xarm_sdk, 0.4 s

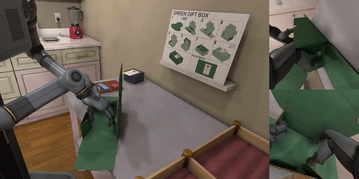R 430 13 67, 0 0 -100, 99 -12 0, 69, tips 17 5 124, 28 91 125, 6 91 124, -17 93 121. L 449 168 38, 87 7 -49, -7 100 1, 0, tips 18 -39 122, 24 -53 125, 6 -52 124, -13 -50 121. Base. Camera 559 -601 529, 2 89 -45, 100 0 4
right.set_servo_cartesian([430.1, 13.0, 66.8, 179.8, -0.3, 83.2])
right.set_gripper_position(612)
right.move_thumb(17.3, 5.4, 124.0)
right.move_index(27.6, 90.7, 125.2)
right.move_middle(5.6, 91.4, 124.5)
right.move_ring(-16.7, 93.1, 121.1)
left.set_servo_cartesian([449.4, 168.0, 37.5, 179.2, 60.8, -176.6])
left.set_gripper_position(0)
left.move_thumb(17.9, -38.7, 122.5)
left.move_index(24.0, -52.5, 124.8)
left.move_middle(5.6, -51.7, 123.9)
left.move_ring(-12.8, -50.1, 121.0)
base.move(0.0, 0.0, 0.0)

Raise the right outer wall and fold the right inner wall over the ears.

right.set_servo_cartesian([430.4, -12.3, 96.9, 178.4, -1.6, 91.0])
right.set_gripper_position(665)
right.move_thumb(16.4, 0.9, 123.1)
right.move_index(27.4, 92.2, 124.3)
right.move_middle(5.6, 92.5, 124.4)
right.move_ring(-16.7, 92.5, 120.8)
left.set_servo_cartesian([449.1, 167.9, 30.6, 179.6, 62.2, -176.0])
left.move_thumb(21.4, -62.8, 111.5)
left.move_index(22.9, -37.4, 117.6)
left.move_middle(5.6, -45.2, 120.8)
left.move_ring(-12.9, -44.9, 118.4)
